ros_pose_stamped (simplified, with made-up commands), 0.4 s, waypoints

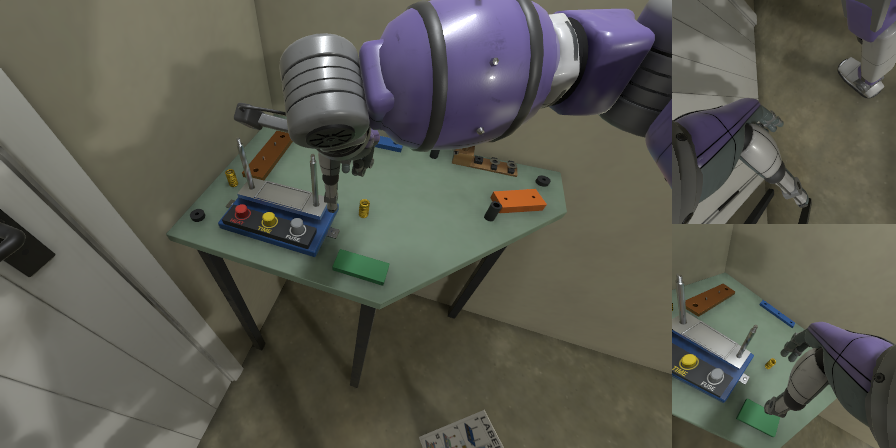R 496 -124 984, 1 1 -100, 82 -58 0, 71, tips 15 4 125, 23 90 126, 6 90 125, -10 40 66. L -35 331 403, -62 17 -76, -78 -7 62, 96, tips 15 12 123, 21 -106 124, 4 -106 125, -13 -107 122. Base. Head -16 50. Camera 161 -21 1307, 62 -17 -77, -27 -96 0
right_pose: {position: {x: 0.4961, y: -0.1239, z: 0.9843}, orientation: {x: -0.888, y: -0.460, z: -0.005, w: 0.001}}
right_gripper: {position: 0.0711}
right_thumb: {thumb_x: 0.0153, thumb_y: 0.0039, thumb_z: 0.1246}
right_index: {index_x: 0.0234, index_y: 0.0902, index_z: 0.1255}
right_middle: {middle_x: 0.0061, middle_y: 0.0899, middle_z: 0.1254}
right_ring: {ring_x: -0.0099, ring_y: 0.0405, ring_z: 0.0662}
left_pose: {position: {x: -0.0350, y: 0.3312, z: 0.4035}, orientation: {x: 0.667, y: -0.661, z: -0.300, w: 0.167}}
left_gripper: {position: 0.0960}
left_thumb: {thumb_x: 0.0151, thumb_y: 0.0120, thumb_z: 0.1231}
left_index: {index_x: 0.0211, index_y: -0.1057, index_z: 0.1242}
left_middle: {middle_x: 0.0040, middle_y: -0.1062, middle_z: 0.1253}
left_ring: {ring_x: -0.0125, ring_y: -0.1069, ring_z: 0.1216}
base: {forward: 0.0000, left: 0.0000, turn_left: 0.000}
head: {pan: -0.271, tilt: 0.873}

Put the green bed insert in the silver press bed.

right_pose: {position: {x: 0.4529, y: -0.1495, z: 0.8471}, orientation: {x: -0.888, y: -0.459, z: -0.002, w: 0.003}}
right_thumb: {thumb_x: 0.0150, thumb_y: 0.0035, thumb_z: 0.1246}
right_index: {index_x: 0.0234, index_y: 0.0903, index_z: 0.1255}
right_middle: {middle_x: 0.0061, middle_y: 0.0901, middle_z: 0.1254}
right_ring: {ring_x: -0.0099, ring_y: 0.0405, ring_z: 0.0663}
left_pose: {position: {x: -0.0344, y: 0.3308, z: 0.4036}, orientation: {x: 0.667, y: -0.661, z: -0.300, w: 0.167}}
base: {forward: 0.0001, left: 0.0001, turn_left: 0.000}
